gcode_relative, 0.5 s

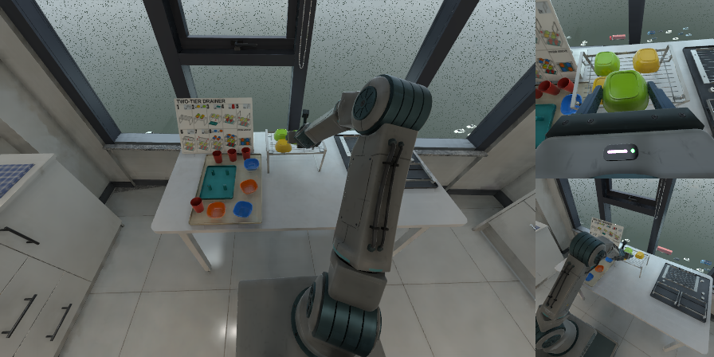R 738 -32 227, 78 -2 -62, -1 -100 1, 81. Base. Camera 1 146 791, 66 -4 -75, -6 -100 0

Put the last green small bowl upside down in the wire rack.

G91 G1 X27.1 Y-56.7 Z-35.8 A0.3 B-1.7 C-0.8 S78.3
